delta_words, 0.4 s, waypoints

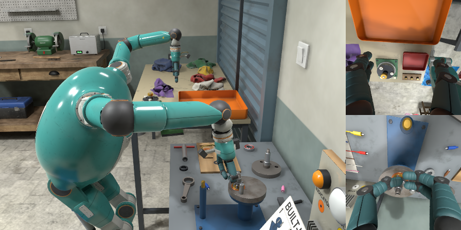R 169 570 828, 18 98 -2, -19 5 98, 0, tips 0 -10 129, 12 7 130, -12 8 131. L 8 473 1719, 1 100 0, 1 0 -100, 126, tips 0 75 145, 12 -74 147, -12 -74 147. Base. Camera 726, -1 38 92, 100 2 0

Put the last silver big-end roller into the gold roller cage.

R right 5 down 7 near 2 tipaway 0 close 1t500501499i500500500m500499500 L right 0 tipleft 1 B500500500
